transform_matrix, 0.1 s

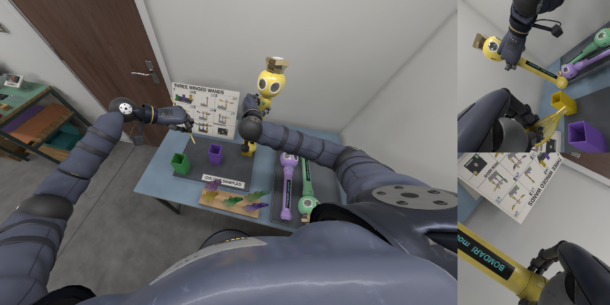R 555 -286 393, 39 -88 -28, 89 44 -11, 37, tips 15 18 124, 23 69 125, 6 72 125, -10 42 56, -22 42 51. L 561 26 340, 20 -30 -93, 7 95 -29, 0, tips 16 -42 124, 22 -53 126, 4 -51 123, -12 -47 122, -28 -50 109. Base. Head -16 57. Camera 118 -19 809, 52 -15 -84, -28 -96 0
right matrix: -0.220 0.893 0.393 0.555 0.204 0.436 -0.876 -0.286 -0.954 -0.113 -0.278 0.393; gripper: 0.037; thumb: 0.015 0.018 0.124; index: 0.023 0.069 0.125; middle: 0.006 0.072 0.125; ring: -0.010 0.042 0.056; little: -0.022 0.042 0.051
left matrix: -0.978 0.070 0.195 0.561 0.009 0.955 -0.298 0.026 -0.207 -0.289 -0.935 0.340; gripper: 0.000; thumb: 0.016 -0.042 0.124; index: 0.022 -0.053 0.126; middle: 0.004 -0.051 0.123; ring: -0.012 -0.047 0.122; little: -0.028 -0.050 0.109
base: 0.000 0.000 0.000
head: -0.280 0.995

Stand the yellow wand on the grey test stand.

right matrix: -0.083 0.859 0.506 0.576 0.066 0.511 -0.857 -0.273 -0.994 -0.037 -0.099 0.393; gripper: 0.023; thumb: 0.018 0.055 0.112; index: 0.021 0.049 0.119; middle: 0.005 0.052 0.118; ring: -0.010 0.041 0.057
left matrix: -0.978 0.070 0.195 0.561 0.009 0.955 -0.298 0.026 -0.207 -0.290 -0.934 0.340; thumb: 0.017 -0.071 0.108; index: 0.018 -0.028 0.113; middle: 0.005 -0.045 0.121; ring: -0.011 -0.041 0.119; little: -0.028 -0.051 0.109
